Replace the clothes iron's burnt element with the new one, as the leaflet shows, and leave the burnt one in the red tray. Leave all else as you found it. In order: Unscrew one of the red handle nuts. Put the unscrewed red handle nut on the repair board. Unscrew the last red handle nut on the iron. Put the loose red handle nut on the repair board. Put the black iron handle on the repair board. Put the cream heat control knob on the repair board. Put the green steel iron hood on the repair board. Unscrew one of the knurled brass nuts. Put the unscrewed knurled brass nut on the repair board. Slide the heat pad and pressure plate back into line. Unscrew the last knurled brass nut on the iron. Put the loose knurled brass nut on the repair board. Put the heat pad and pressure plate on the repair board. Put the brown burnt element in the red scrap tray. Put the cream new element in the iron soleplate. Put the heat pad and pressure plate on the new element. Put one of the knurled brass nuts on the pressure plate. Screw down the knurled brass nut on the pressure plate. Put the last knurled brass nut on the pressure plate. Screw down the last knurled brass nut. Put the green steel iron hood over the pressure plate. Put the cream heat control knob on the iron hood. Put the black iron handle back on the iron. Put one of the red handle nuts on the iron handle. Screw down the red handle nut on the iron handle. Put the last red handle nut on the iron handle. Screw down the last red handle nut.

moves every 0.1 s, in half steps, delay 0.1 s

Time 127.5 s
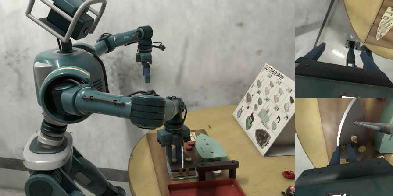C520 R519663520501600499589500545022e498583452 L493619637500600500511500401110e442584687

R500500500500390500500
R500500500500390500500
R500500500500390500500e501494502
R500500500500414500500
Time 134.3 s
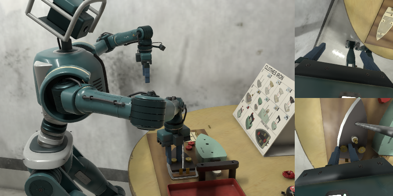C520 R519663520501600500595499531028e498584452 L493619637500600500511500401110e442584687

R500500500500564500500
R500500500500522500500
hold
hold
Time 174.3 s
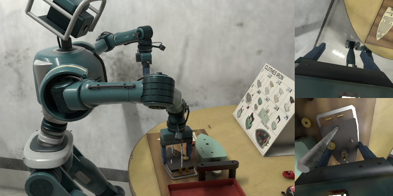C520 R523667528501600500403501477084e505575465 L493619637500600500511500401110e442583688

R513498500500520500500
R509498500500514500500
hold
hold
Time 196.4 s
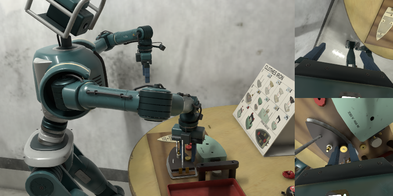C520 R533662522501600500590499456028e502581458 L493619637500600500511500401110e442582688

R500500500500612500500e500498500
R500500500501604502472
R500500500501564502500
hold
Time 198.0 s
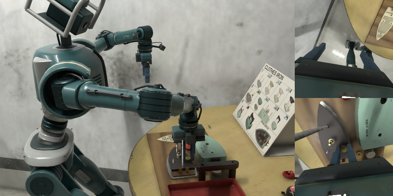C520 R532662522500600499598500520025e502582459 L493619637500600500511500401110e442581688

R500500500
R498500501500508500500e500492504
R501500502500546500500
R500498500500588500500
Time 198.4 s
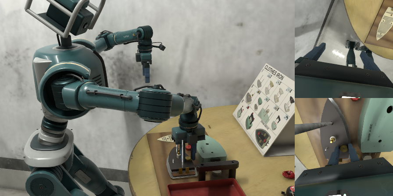C520 R532663522501600500596499528028e502581459 L493619637500600500511500401110e442582688

R500498500500608500500
R500502500498610501500e503496505
R500502500498610501500
R500500500500610500500
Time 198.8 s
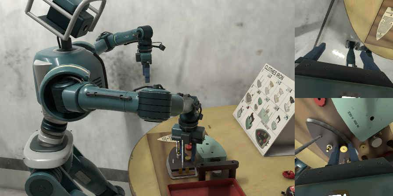C520 R533662522501600500590499456028e502581459 L493619637500600500511500401110e442583688

R499500498500610500500
R500500500500604500472e501496502
R500500500500564500500
R500500500500522500500
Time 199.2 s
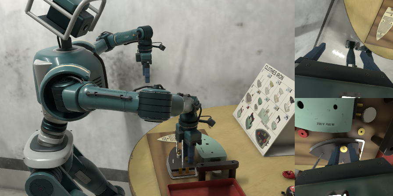C520 R533662522501600499530499404028e502581459 L493619637500600500511500401110e442583688

hold
hold
hold
hold
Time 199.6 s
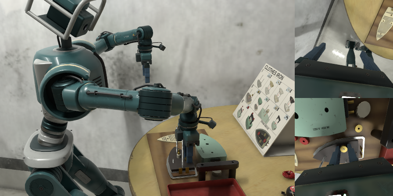C520 R533663522501600500520499402022e502581459 L493619637500600500511500401110e442582688

hold
R500500500500492500500
R500500500500454500500
R500498500500412500500
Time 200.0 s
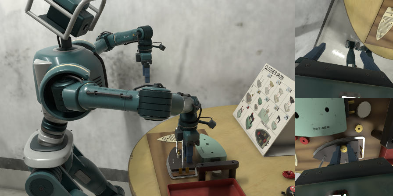C520 R533663522501600500522499403020e502581459 L493619637500600500511500401110e442582688

R500498500500394500500e500498500
R500500500500390500500
R500500500500390500500
R500498500500390500500e500496500
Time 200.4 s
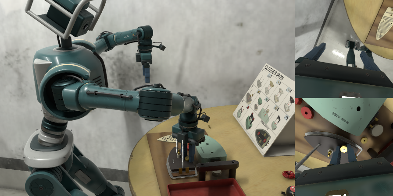C520 R532662522501600499582499443020e502581459 L493619637500600500511500401110e442582688

R500498500500390500500
R500500500500396500500
R500500500500436500500
R502500499500478500500
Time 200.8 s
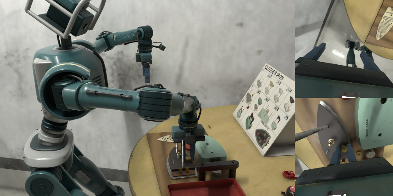C520 R532662522501600499598499520020e502582459 L493619637500600500511500401110e442582688

hold
hold
R502500499500500500510
R502500499500500500508
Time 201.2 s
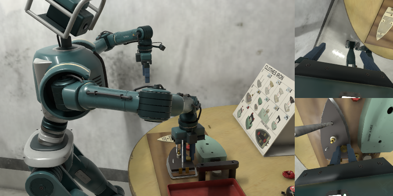C520 R532662522501600499595499530020e502582459 L493619637500600500511500401110e442582688

R500500500
hold
R498500501500508500500
R498500501500546500500e500496500
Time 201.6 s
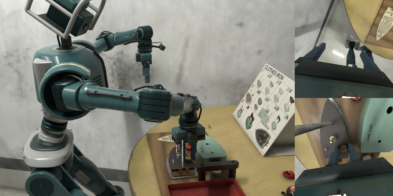C520 R533662522501600499595499530028e502582459 L493619637500600500511500401110e442582688

R500500500500588500500
R500500500500606500500e499498498
R500500500501610502500
R500500500501610502500e500498500
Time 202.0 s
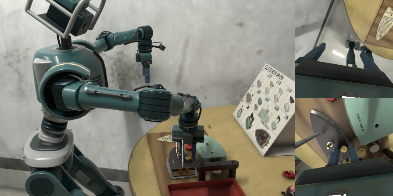C520 R533662522501600499597499476028e502581459 L493619637500600500511500401110e442582688

R500500500500610500500
R500500500500610500500
R500500500500604500472e500500500
R500500500500566500500
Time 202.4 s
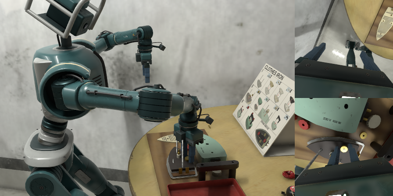C520 R532662522501600500547500412028e502582458 L493619637500600500511500401110e442582688

hold
hold
R500500500500492500500
R500500500500454500500
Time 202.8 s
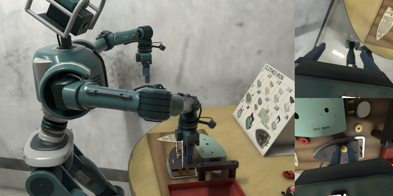C520 R533662522501600500520500402020e502581458 L493619637500600500511500401110e442582688

R500500500500412500500e500498500
R500500500500392500500
R500500500500390500500
R500500500500390500500e500498500
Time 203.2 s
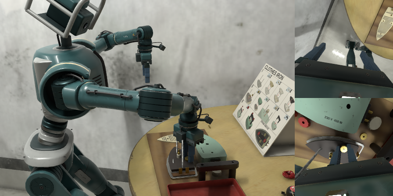C520 R533662522501600500568499427020e502581458 L493619637500600500511500401110e442582688

R500500500500390500500
R500500500500390500500e500498500
R500500500500398500510
R500500500500436500508
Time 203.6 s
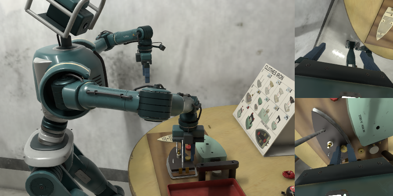C520 R532662522501600500600499501020e502581459 L493619637500600500511500401110e442582688

R502500499500476500500
hold
R500500500500508500500
R500500500500548500500e499496498
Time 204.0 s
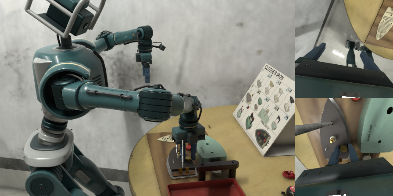C520 R533662522501600499595500530028e502582459 L493619637500600500511500401110e442582688

R500500500500588500500
R500500500500606500500e499498498
R500500500500610500500
R500500500500612500500e500498500
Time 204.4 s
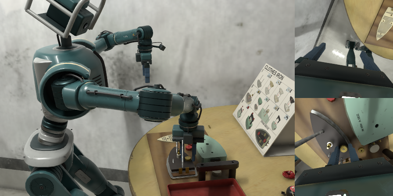C520 R533662522501600500597499476028e502581459 L493619637500600500511500401110e442582688

R498500501500612500500
R500500500500610500500e500500500
R500500500500602500472
R500500500500564500500
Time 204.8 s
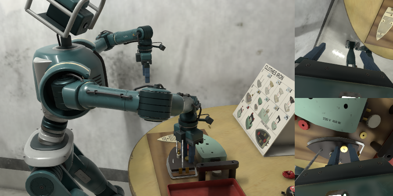C520 R532662522501600500547499412028e502581458 L493619637500600500511500401110e442581688

hold
hold
R500500500501492502500
R500500500501454502500e500496500
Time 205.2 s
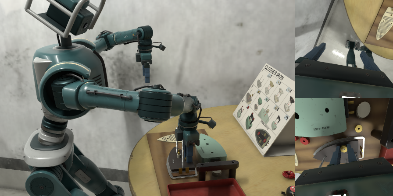C520 R533662522501600500520499402020e502582458 L493619637500600500511500401110e442581688

R500500500500412500500
R500500500500394500500
R500500500500390500500e499498498
R500500500500390500500
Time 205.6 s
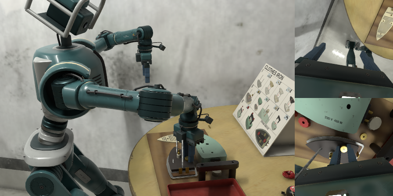C520 R533662522501600500568499427020e502582459 L493619637500600500511500401110e442581688

R500500500502390499500e499498498
R500500500502390499500 Le502504499
R502500499500398500510e499498498
R502500499500436500508
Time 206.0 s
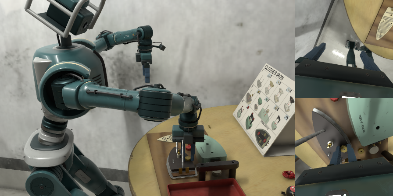C520 R532662522501600500600499502020e502582458 L493619637500600500511500401110e442582688

R502500499500476500500
hold
R498500501500508500500
R498500501500548500500
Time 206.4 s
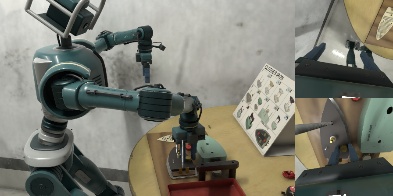C520 R533662522500600500595500530028e502581459 L493619637500600500511500401110e442581688

R500500500500588500500e499498498
R502500499500606500500
R500500500500610500500e500496500
R500500500500612500500 Le502504499
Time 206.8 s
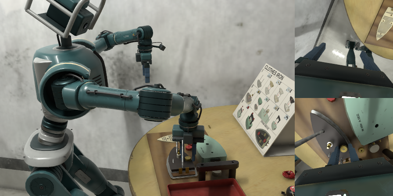C520 R533662522501600500597499476028e502581458 L493619637500600500511500401110e442581688

R500498500500612500500
R500500500498610501500e500500500
R500500500498602501472
R500500500500564500500
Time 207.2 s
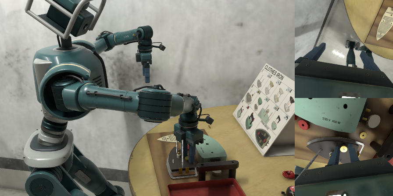C520 R533662522501600500547499412028e502582458 L493619637500600500511500401110e442582688

R500500500
hold
R500500500500492500500
R500500500500454500500e500496500
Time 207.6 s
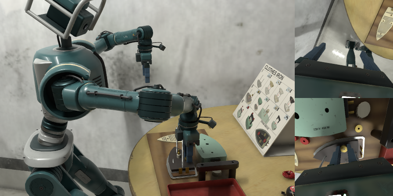C520 R533662522501600499520499402020e502582458 L493619637500600500511500401110e442582688

R500500500500412500500
R500500500500394500500e500498500
R500500500500390500500
R500500500500390500500e499498498
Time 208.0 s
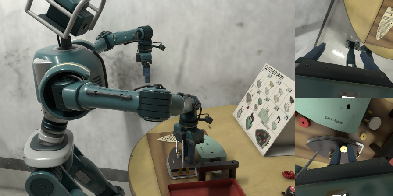C520 R533662522501600499568499427020e502581459 L493619637500600500511500401110e442582688

R500500500500390500500
R500500500500388500500e500496500
R500500500500396500500
R502500499500436500500
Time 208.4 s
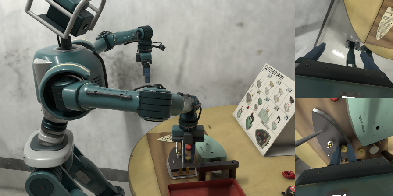C520 R532662522501600499600499502020e502581459 L493619637500600500511500401110e442582688

hold
hold
R502500499500500500500
hold
R502500499500500500510
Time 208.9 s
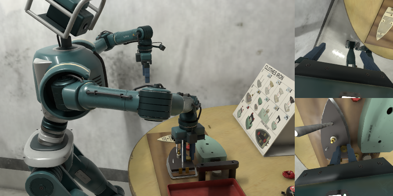C520 R532662522501600499595499530020e502581459 L493619637500600500511500401110e442582688

R502500499500502500508
hold
hold
R500500500500508500500
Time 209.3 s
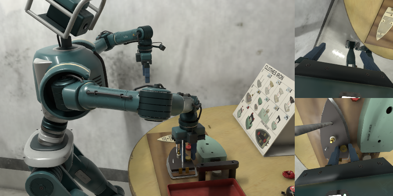C520 R533662522501600499595499530028e502581459 L493619637500600500511500401110e442582688

R500500500500546500500
R500500500500588500500e499498498
R498500501500606500500
R498500501500610500500e500498500
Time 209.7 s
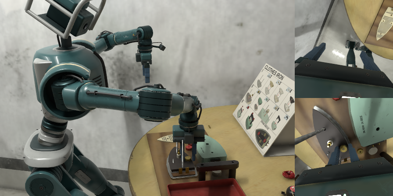C520 R533662522501600499599499486028e502581459 L493619637500600500511500401110e442582688

R500502500500610500500
R500500500500610500500e499500498
R500500500500610500500
R500500500500602500472e499498498
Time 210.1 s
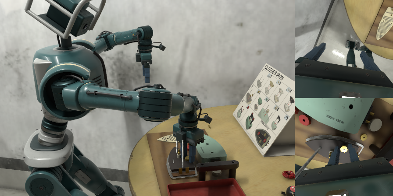C520 R532662522501600499556499417028e502581459 L493619637500600500511500401110e442582688

R500500500501564502500
R500500500500524500500
R500500500500504500500
R500500500500492500500
